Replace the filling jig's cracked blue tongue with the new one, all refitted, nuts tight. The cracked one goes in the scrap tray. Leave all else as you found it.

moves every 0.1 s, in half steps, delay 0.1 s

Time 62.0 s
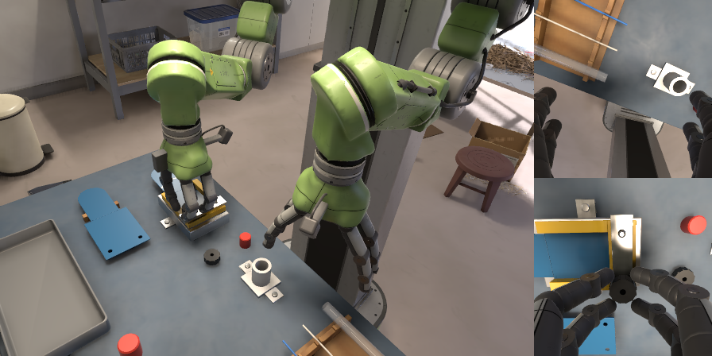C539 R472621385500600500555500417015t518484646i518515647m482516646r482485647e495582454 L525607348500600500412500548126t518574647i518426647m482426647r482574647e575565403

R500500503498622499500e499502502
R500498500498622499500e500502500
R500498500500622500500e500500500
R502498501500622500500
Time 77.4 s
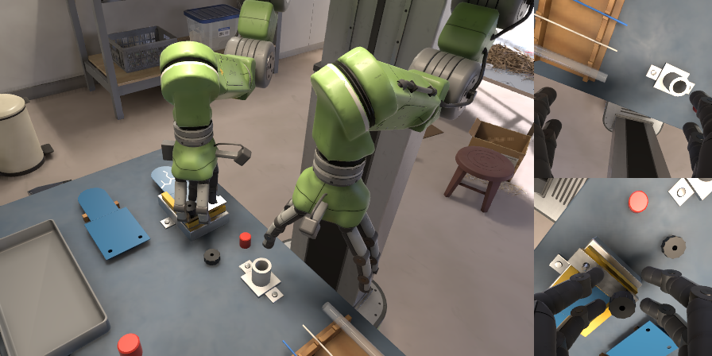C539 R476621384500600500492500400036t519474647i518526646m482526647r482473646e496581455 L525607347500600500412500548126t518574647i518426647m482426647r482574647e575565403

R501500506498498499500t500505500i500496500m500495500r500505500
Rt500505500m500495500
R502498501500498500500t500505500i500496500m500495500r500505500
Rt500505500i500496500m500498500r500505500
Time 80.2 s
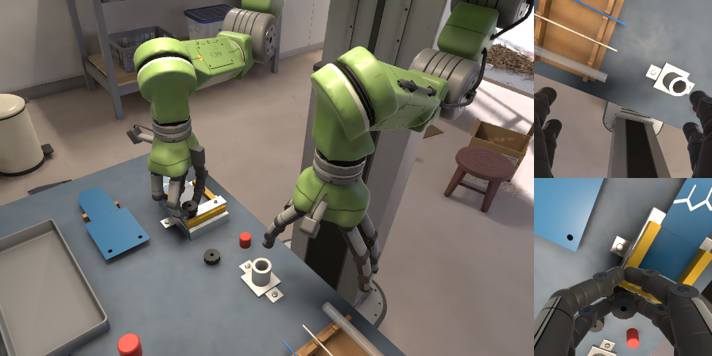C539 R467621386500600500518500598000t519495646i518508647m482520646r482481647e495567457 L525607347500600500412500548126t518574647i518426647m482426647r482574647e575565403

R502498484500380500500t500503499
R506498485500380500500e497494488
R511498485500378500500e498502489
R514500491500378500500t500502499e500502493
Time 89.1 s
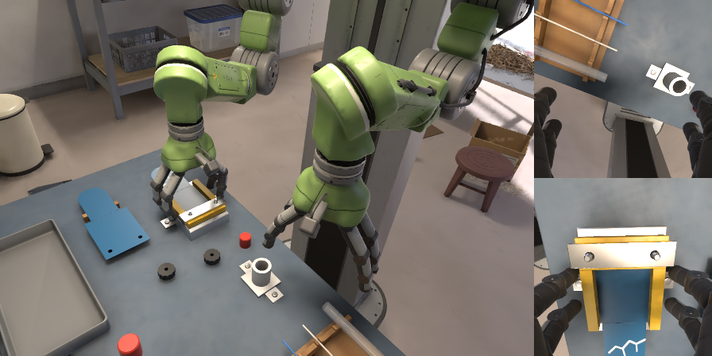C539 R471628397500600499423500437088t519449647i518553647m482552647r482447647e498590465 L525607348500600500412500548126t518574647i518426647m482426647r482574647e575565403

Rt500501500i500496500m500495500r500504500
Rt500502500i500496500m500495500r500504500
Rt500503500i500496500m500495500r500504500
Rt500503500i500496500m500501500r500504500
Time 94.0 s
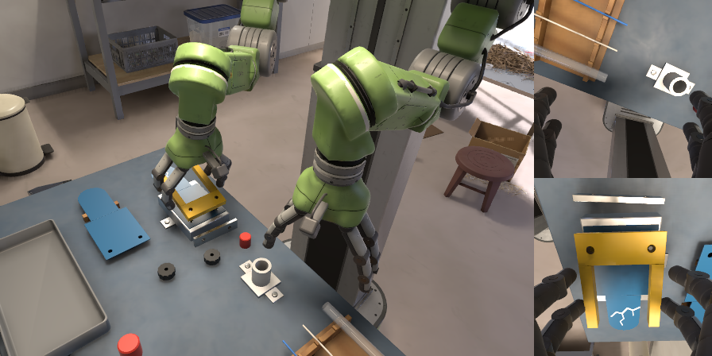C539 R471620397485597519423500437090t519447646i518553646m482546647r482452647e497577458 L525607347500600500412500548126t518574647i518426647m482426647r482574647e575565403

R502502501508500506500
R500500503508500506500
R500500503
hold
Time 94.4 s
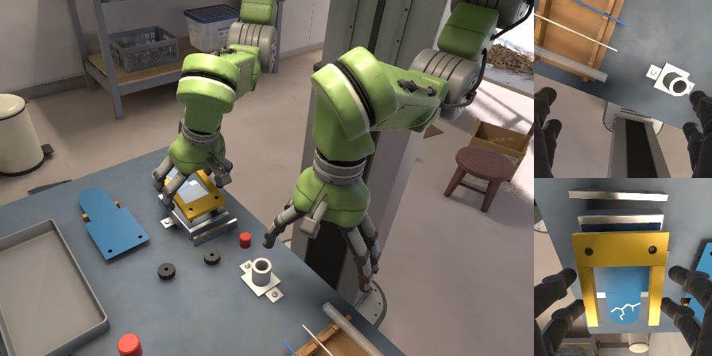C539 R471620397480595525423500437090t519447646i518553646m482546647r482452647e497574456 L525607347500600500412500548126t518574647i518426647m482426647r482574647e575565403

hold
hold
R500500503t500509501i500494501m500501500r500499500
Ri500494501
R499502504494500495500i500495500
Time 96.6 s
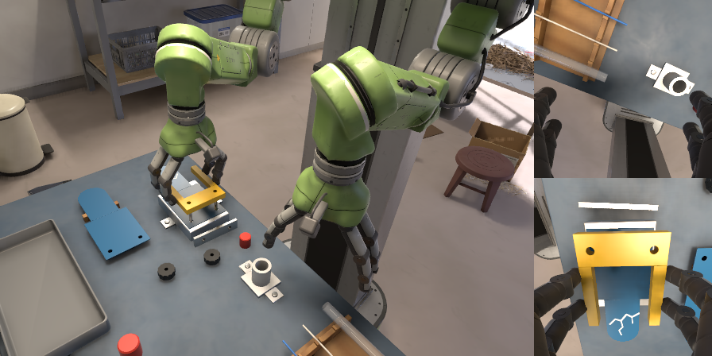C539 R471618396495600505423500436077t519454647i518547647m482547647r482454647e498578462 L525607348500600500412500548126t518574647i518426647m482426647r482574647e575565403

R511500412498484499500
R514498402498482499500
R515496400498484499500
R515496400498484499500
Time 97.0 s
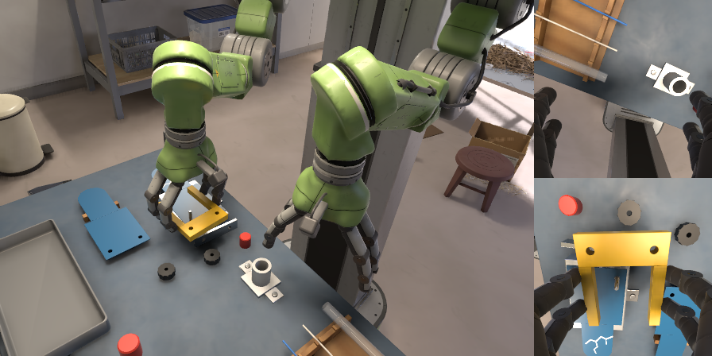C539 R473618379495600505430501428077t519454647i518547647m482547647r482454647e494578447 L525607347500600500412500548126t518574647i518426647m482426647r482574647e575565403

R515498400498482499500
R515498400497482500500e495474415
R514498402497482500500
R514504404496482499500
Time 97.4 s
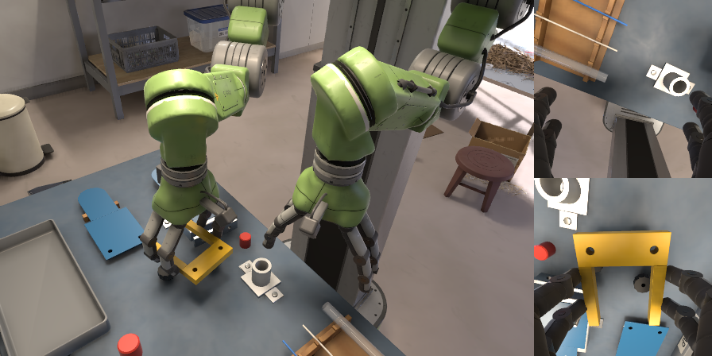C539 R476618357495600506440502420077t519454647i518547647m482547647r482454647e492574428 L525607347500600500412500548126t518574647i518426647m482426647r482574647e575565403

R514514412497484498500
R509538440497490498500
R505558469497494500500
R502560494
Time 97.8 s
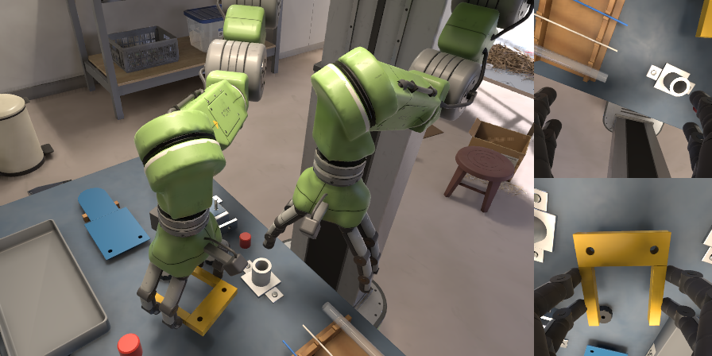C539 R478622339495600505448502414077t519454647i518547647m482547647r482454647e492568412 L525607347500600500412500548126t518574647i518426647m482426647r482574647e575565403

R499546502
R499532504
R499520504
R499508502498500499500
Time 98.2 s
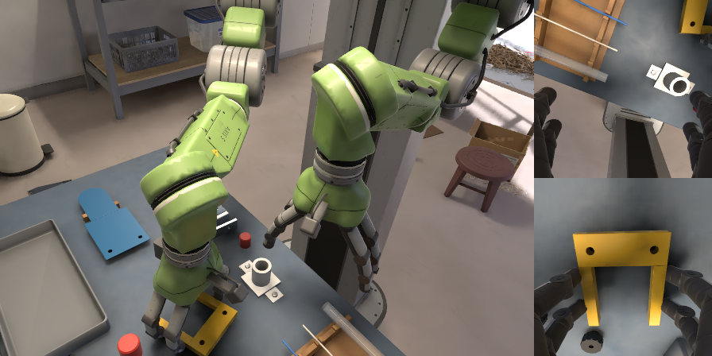C539 R479633338495600504449501414077t519454647i518547647m482547647r482454647e492570412 L525607347500600500412500548126t518574647i518426647m482426647r482574647e575565403

hold
hold
Rt500508499i500488499m500487499r500513499
Rt500503500i500496500m500496500r500504500
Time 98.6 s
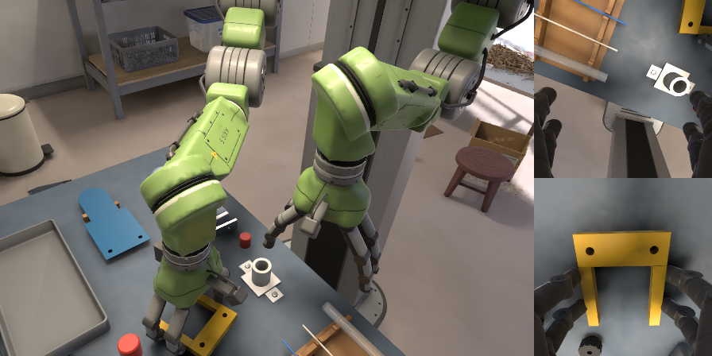C539 R478634338495600504449501414077t519454647i518547647m482546647r482454647e492570412 L525607347500600500412500548126t518574647i518426647m482426647r482574647e575565403

R500500503t500499500i500501500m500501500r500499500
Rt500499500i500501500m500501500r500499500
Rt500499500i500502500m500502500r500499500
Rt500498500i500503500m500502500r500498500
Rt500496500i500505500m500504500r500496500
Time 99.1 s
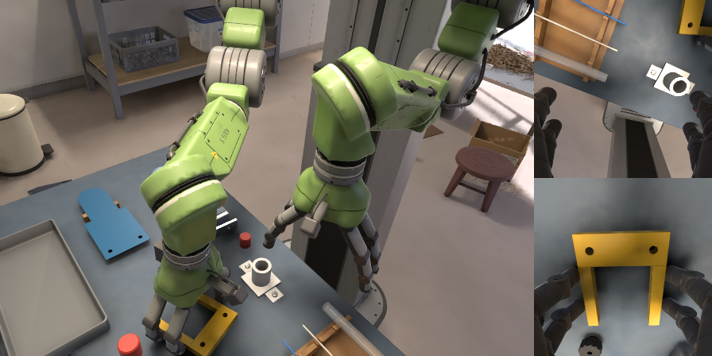C539 R478634338495600504449501414081t519451647i518548647m482549647r482451647e492570412 L525607347500600500412500548126t518574647i518426647m482426647r482574647e575565403

Rt500497500r500497500
Ri500505500r500499500
hold
Ri500503501
R500492503
R500480503
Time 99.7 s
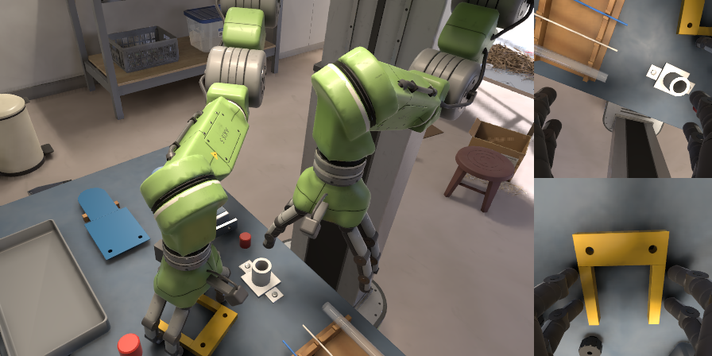C539 R478634338495600504449501414089t519448647i518553647m482552647r482448647e492570412 L525607347500600500412500548126t518574647i518426647m482426647r482574647e575565403

R499458502i500499500
R498438506i500498499
R492434531498504499500i500498499
R483444562498508499500
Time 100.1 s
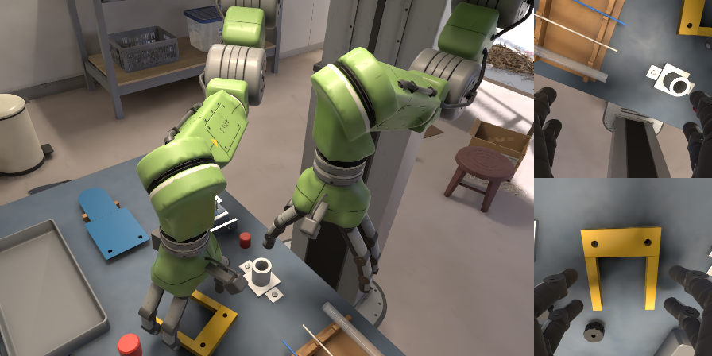C539 R478626338495600504450501414089t519448647i518553647m482552647r482448647e492569412 L525607347500600500412500548126t518574647i518426647m482426647r482574647e575565403

R475468590500512500500
R470488607501514498500
R468500613501514498500
R465500613501514498500r500499500
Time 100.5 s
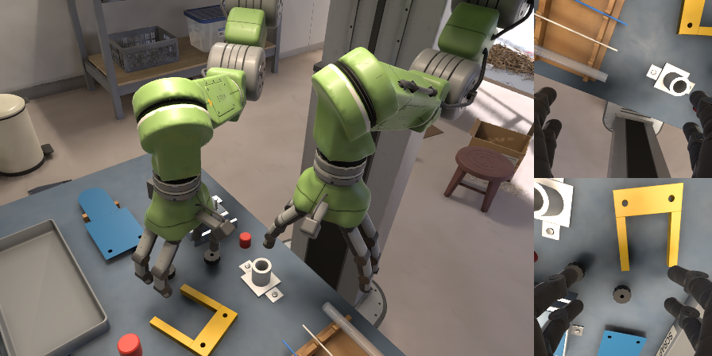C539 R474618355496600502443500418088t519448647i518552647m482552647r482448647e491574427 L525607347500600500412500548126t518574647i518426647m482426647r482574647e575565403

R467500611503516500500
R468502613503516500500
R468502613502514501500
R468502613500514500500
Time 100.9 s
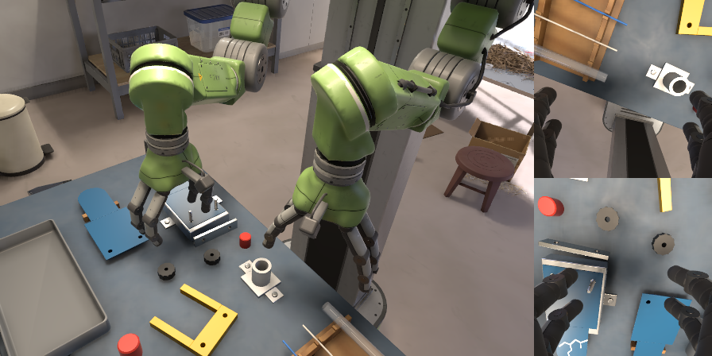C539 R467618378498600502435500424088t519448647i518552647m482552647r482448647e492579446 L525607347500600500412500548126t518574647i518426647m482426647r482574647e575565403

R468500613501516498500
R468502613503516500500
R468506610502514501500e537490568 Le500502500
R472514601502512501500
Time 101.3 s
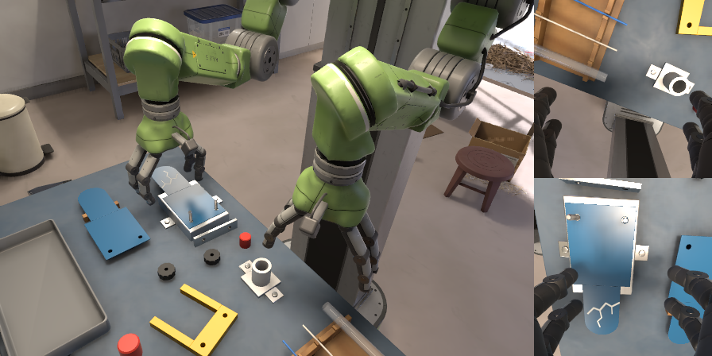C539 R460618401498600501427500432088t519448647i518552647m482552647r482448647e497580463 L525607348500600500412500548126t518574647i518426647m482426647r482574647e575565403

R483536569502510501500
R492558531
R497552508
R499534502
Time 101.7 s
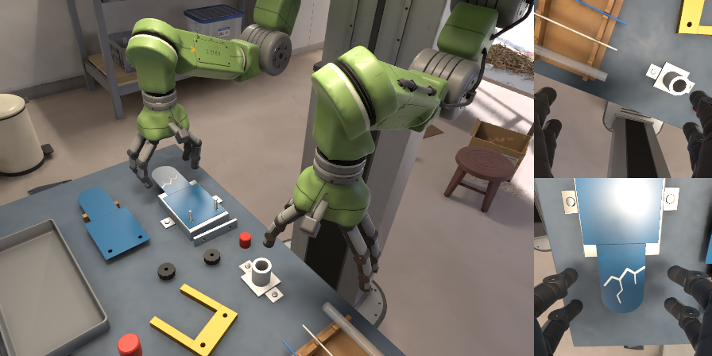C539 R456625415498600502423500437088t519448647i518552646m482552647r482448647e504581472 L525607348500600500412500548126t518574647i518426647m482426647r482574647e575565403

R502516501
R502504501500500500500
hold
hold
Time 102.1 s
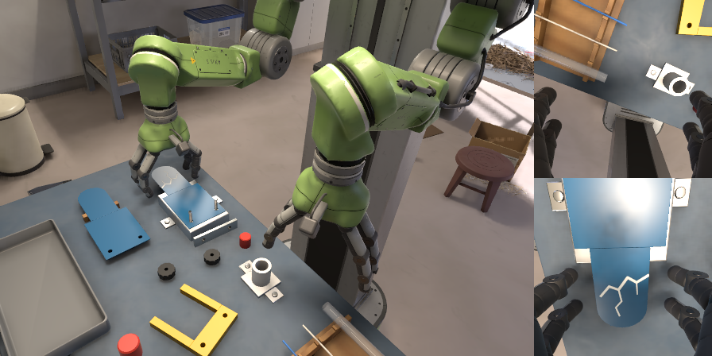C539 R456630415498600502423500437088t519448647i518552646m482552647r482448647e504583473 L525607348500600500412500548126t518574647i518426647m482426647r482574647e575565403

Rt500503500i500497500m500497500r500502500
R502500501t500505500i500495500m500495500r500504500
Ri500495500m500495500
Rt500503500i500495500m500495500r500504500
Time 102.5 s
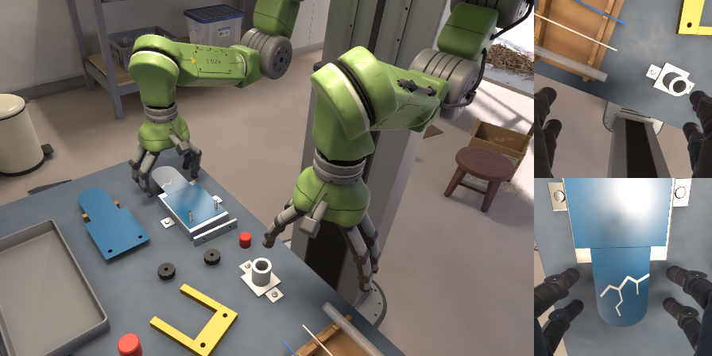C539 R456630415498600502423500437083t519451647i518550646m482550646r482449647e504583473 L525607348500600500412500548126t518574647i518426647m482426647r482574647e575565403

Ri500495500m500495500r500504500
Rt500502500i500495500m500495500r500504500
Rt500502500i500495500m500495500r500505500
Rt500503500i500495500m500495500r500505500
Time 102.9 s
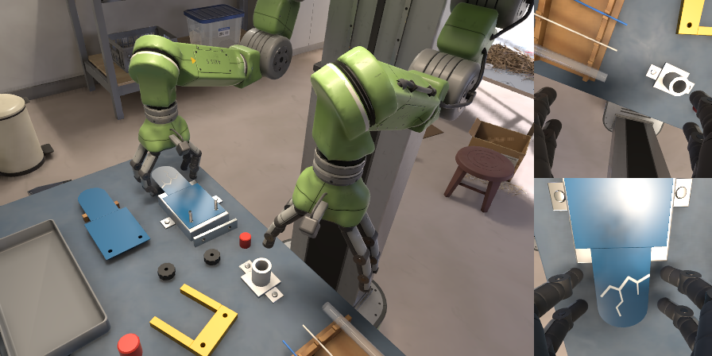C539 R456630415498600502423500437074t519454647i518544646m482544646r482454647e504583473 L525607348500600500412500548126t518574647i518426647m482426647r482574647e575565403

Rt500504500i500495500m500495500r500505500
Rt500505500i500495500m500495500r500505500
Rt500505500i500495500m500495500r500505500
Rt500505500i500495500m500495500r500505500
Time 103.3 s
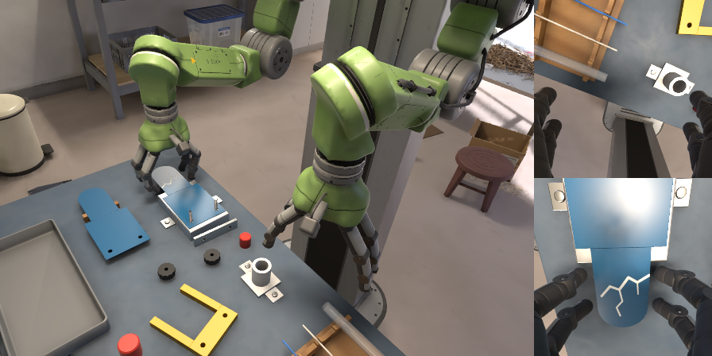C539 R456630415498600502423500437063t519459647i518538646m482537646r482460647e504583473 L525607348500600500412500548126t518574647i518426647m482426647r482574647e575565403

Rt500505500i500495500m500495500r500505500
Rt500505500i500495500m500495500r500505500
Rt500505500i500495500m500495500r500505500
Rt500501500i500499500m500498500r500502500
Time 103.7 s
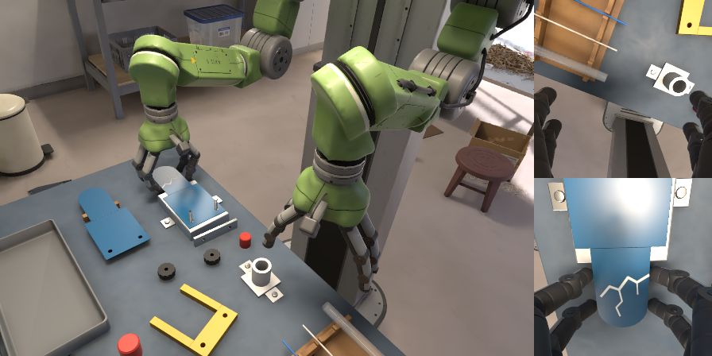C539 R456630415498600502423500437053t519464647i518533647m482533647r482465647e504583473 L525607348500600500412500548126t518574647i518426647m482426647r482574647e575565403

Rt500504500i500493499m500493499r500507499
Rt500504499r500508498
hold
R502498501t500504499
R502494501r500507499
R500486500
R500478500
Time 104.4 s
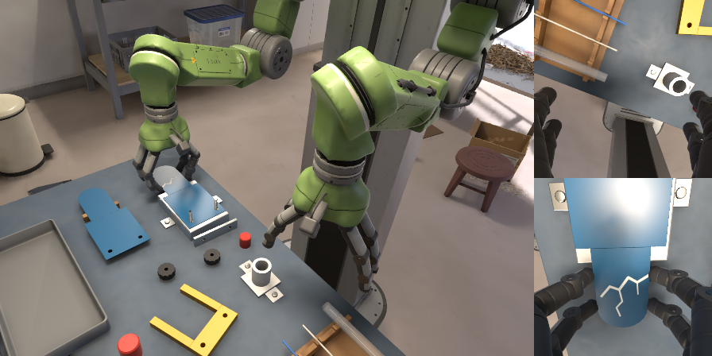C539 R456630415498600502423500437051t519465646i518533647m482533647r482465646e504583473 L525607348500600500412500548126t518574647i518426647m482426647r482574647e575565403

R499472502
R502468501
R502466501
R502466501
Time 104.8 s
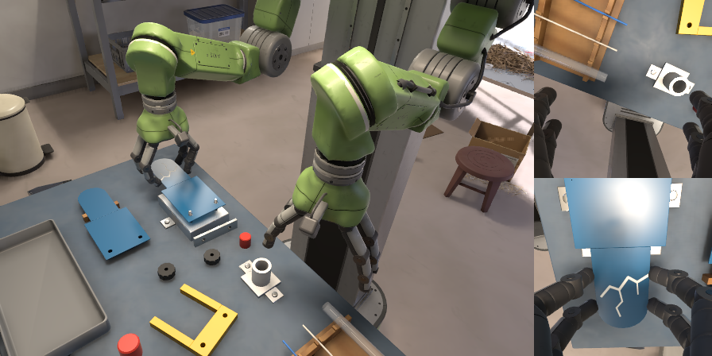C539 R456624415498600502423500437051t519465646i518533647m482533647r482465646e504581472 L525607348500600500412500548126t518574647i518426647m482426647r482574647e575565403

R502478501
hold
hold
hold
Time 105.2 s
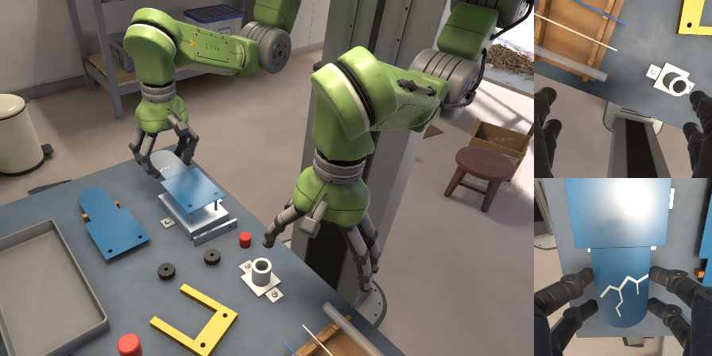C539 R456620415498600502423500437051t519465646i518533647m482533647r482465646e503579471 L525607348500600500412500548126t518574647i518426647m482426647r482574647e575565403

R486498485
R471498465498500499500
R455498443
R443500429
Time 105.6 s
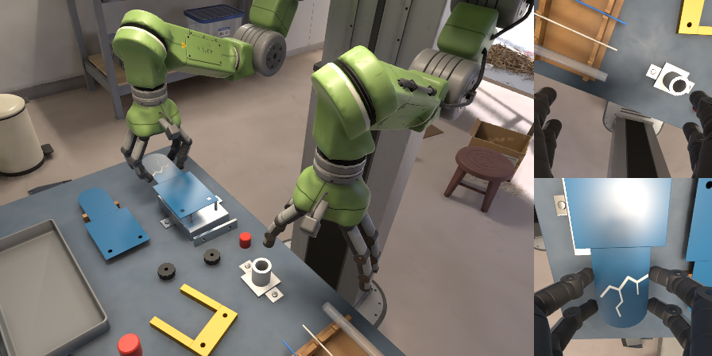C539 R452620410499600502423500437051t519465646i518533647m482533647r482465646e500579468 L525607348500600500412500548126t518574647i518426647m482426647r482574647e575565403

R434500421
R434498418498500499500
R434496418
R434496418
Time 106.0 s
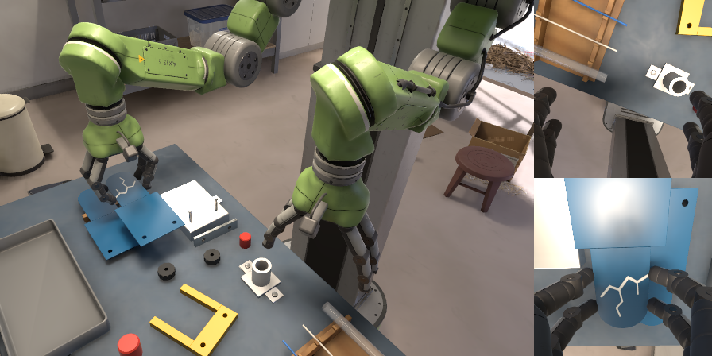C539 R438620393500600502423501437051t519465646i518533647m482533647r482465646e487579452 L525607347500600500412500548126t518574647i518426647m482426647r482574647e575565403

R434498418496498502500
R434498418
R432498419497500500500
R434498418
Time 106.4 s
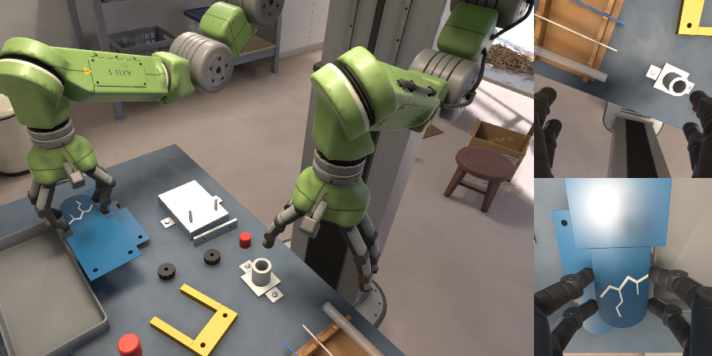C539 R424620376500600502423501436051t519465646i518533647m482533647r482466646e473574435 L525607348500600500412500548126t518574647i518426647m482426647r482574647e575565403

R436498422
R443500429496500502500
R460510449
R478518472
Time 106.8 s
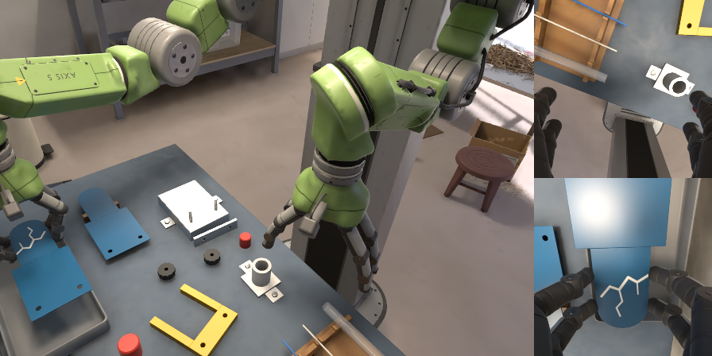C539 R411620360501600502423502436051t519465646i518533647m482533647r482466646e461564420 L525607347500600500412500548126t518574647i518426647m482426647r482574647e575565403

R493516490
hold
hold
hold
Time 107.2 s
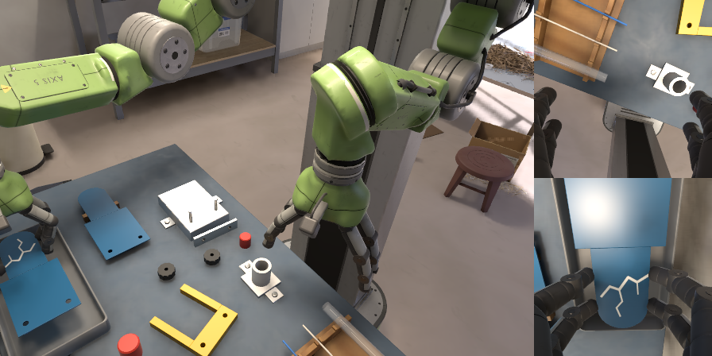C539 R409623357500600501423501436051t519465646i518533647m482533647r482465646e458561416 L525607348500600500412500548126t518574647i518426647m482426647r482574647e575565403

R502514501500500503500e503516500
R503530502502500504500
R505538504504500505500
R502530501503502507500
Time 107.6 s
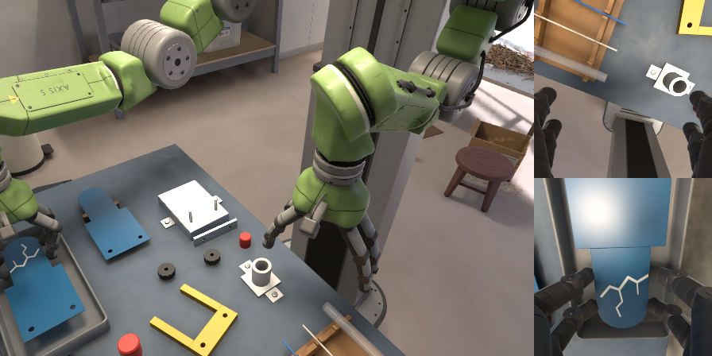C539 R409627357498600502423500436051t519465646i518533647m482533647r482465646e459564417 L525607347500600500412500548126t518574647i518426647m482426647r482574647e575566403

R503528502504500505500
R503518502502500504500
hold
hold
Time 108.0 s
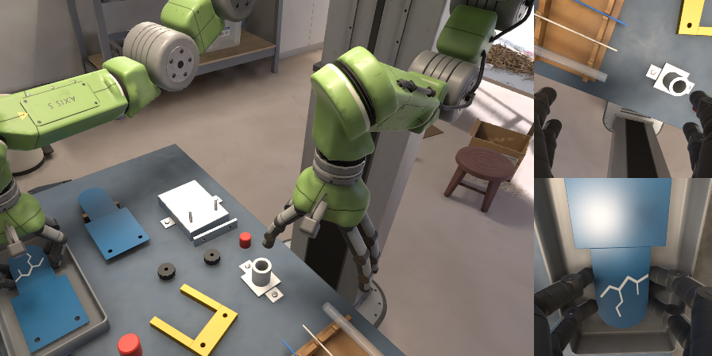C539 R409633358495600504422499437051t519465646i518533647m482533647r482465646e460564416 L525607347500600500412500548126t518574647i518426647m482426647r482574647e575566403

hold
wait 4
Rt500502500i500496499m500496499r500503500
Rt500499500i500499500m500499500r500501500
Ri500501500m500501500r500499500
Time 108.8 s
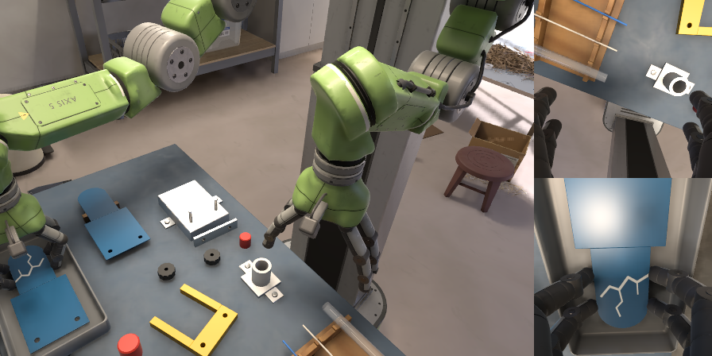C539 R409633358495600504422498437052t519465647i518533647m482533647r482465647e460565416 L525607347500600500412500548126t518574647i518426647m482426647r482574647e575566403

Rt500499500i500502500m500502500r500499500
R502492501t500499500r500499500
R502486501
R500474503i500502500m500502500
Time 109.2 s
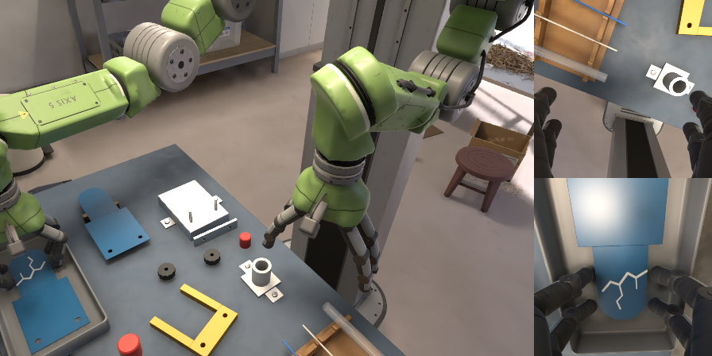C539 R409632357495600504422498437055t519463647i518535647m482535647r482464647e460565416 L525607347500600500412500548126t518574647i518426647m482426647r482574647e575566403

R502460504t500501500
R500462503
R502478501
hold
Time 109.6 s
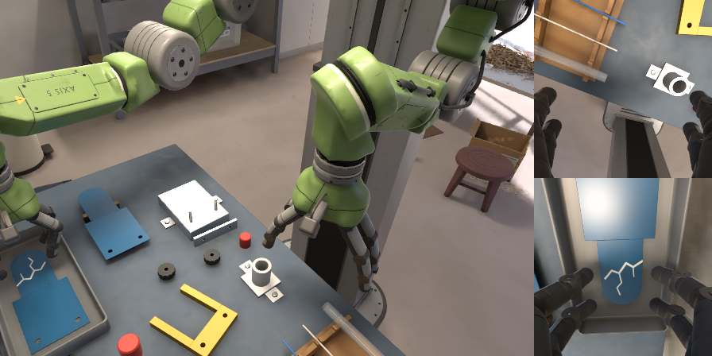C539 R409625358495600504422498437056t519464647i518536647m482536647r482464647e460564416 L525607348500600500412500548126t518574647i518426647m482426647r482574647e575566403

hold
hold
hold
R517490517500500497500t500497500i500503500m500503500r500498500
R538482537498500496500t500492500i500508500m500508500r500492500
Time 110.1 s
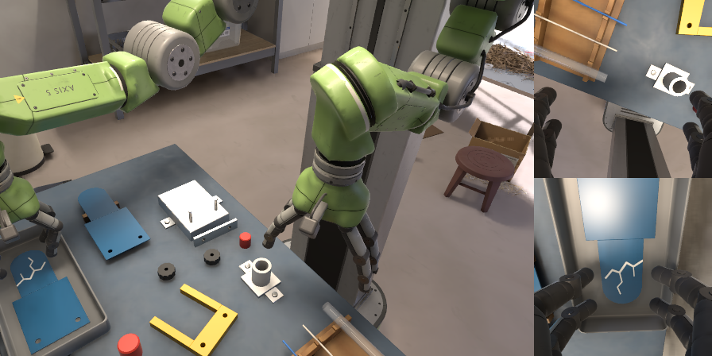C539 R410625358495600504422499437056t519464647i518536647m482536647r482463647e460564416 L525607347500600500412500548126t518574647i518426647m482426647r482574647e575566403

R558486559495500496500t500487500i500513500m500513500r500487500
R572494574496500495500t500484500i500516500m500516500r500484500
R580498580496500495500t500489500
R580500577496500495500
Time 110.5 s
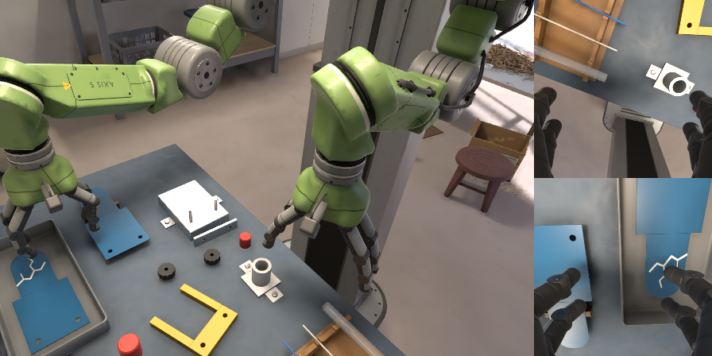C539 R422623370498600500422499437087t519448647i518551647m482551647r482449647e469574428 L525607348500600500412500548126t518574647i518426647m482426647r482574647e575566403

R569500565
R551500549502500497500
R527500527
hold
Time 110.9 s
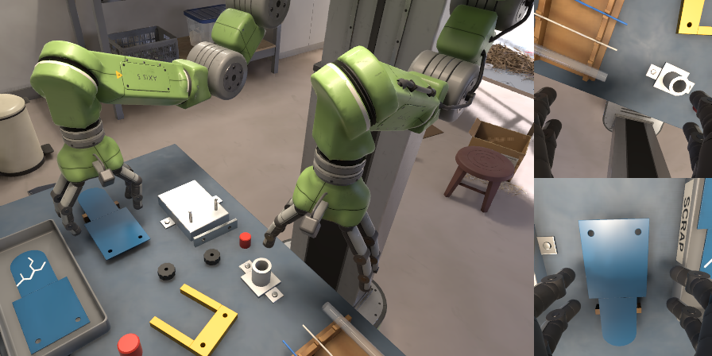C539 R435623382500600499423499437093t519445647i518555647m482555647r482445647e480581441 L525607348500600500412500548126t518574647i518426647m482426647r482574647e575566403

hold
hold
R503526502
R506550502
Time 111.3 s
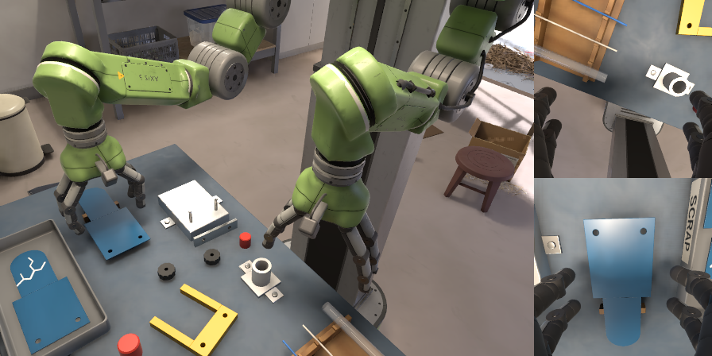C539 R435623383500600500422500437094t519445647i518555647m482555647r482445647e480581442 L525607347500600500412500548126t518574647i518426647m482426647r482574647e575566403

R503550502
R500532500
R502518501
hold
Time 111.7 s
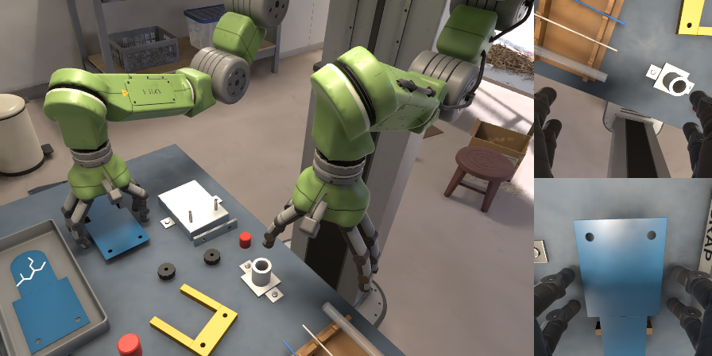C539 R436633383500600500422500437094t519445647i518555647m482555647r482445647e481584443 L525607348500600500412500548126t518574647i518426647m482426647r482574647e575566403

hold
hold
Rt500507500i500496500m500496500r500504500
hold
Rt500505500i500496500m500496500r500504500
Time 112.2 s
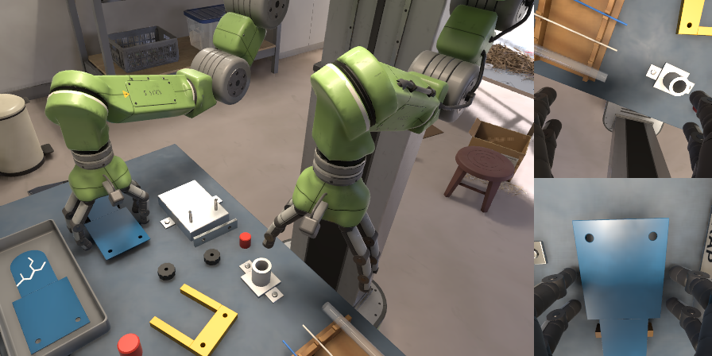C539 R436633383500600500422500437088t519449647i518553647m482553647r482447647e482584443 L525607348500600500412500548126t518574647i518426647m482426647r482574647e575566403

Rt500501500i500495500m500495500r500505500
hold
Rt500501500i500495500m500495500r500505500
Rt500502500i500495500m500495500r500505500
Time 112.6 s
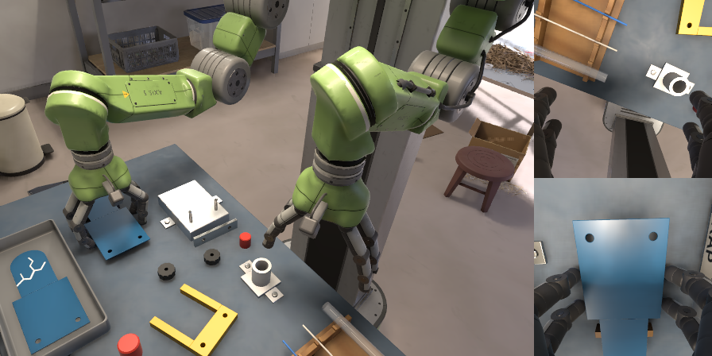C539 R436633383500600500422500437081t519451647i518548647m482548647r482452647e482584443 L525607347500600500412500548126t518574647i518426647m482426647r482574647e575566403

Rt500503500i500501500m500501500r500499500
Rt500501500i500496500m500496500r500504500
Rt500503500i500492500m500492500r500508500
R502496501
R502492501i500493500m500493500
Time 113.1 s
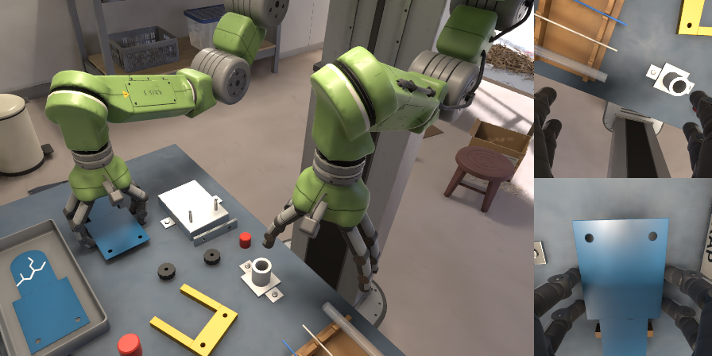C539 R436633383500600500422500437079t519452647i518547647m482547647r482452647e482584443 L525607348500600500412500548126t518574647i518426647m482426647r482574647e575566403

R500478500i500494500m500494500
R500458503
R511446508
R530444517
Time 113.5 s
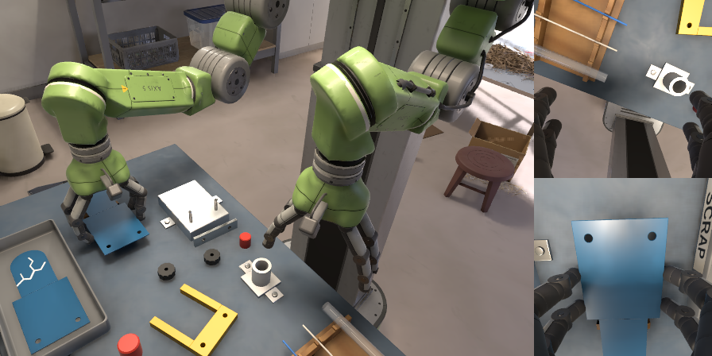C539 R436628383500600500423500437079t519452647i518546647m482547647r482452647e481583443 L525607347500600500412500548126t518574647i518426647m482426647r482574647e575566403

R550456526
R569476537
R580494543
R582500544
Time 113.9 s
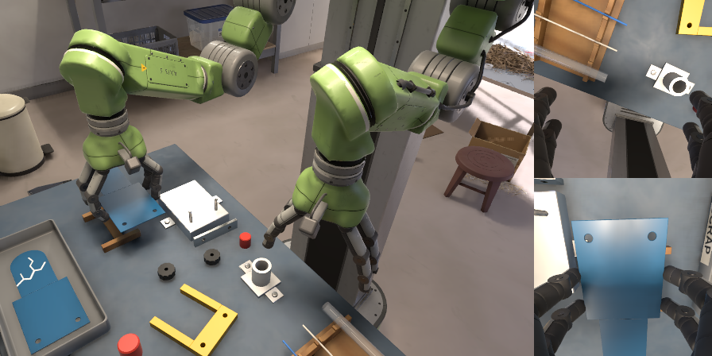C539 R445620388500600499422499437079t519452647i518546647m482547647r482452647e487582448 L525607347500600500412500548126t518574647i518426647m482426647r482574647e575566403

R580502543
R578500542
R566504538
R547512527
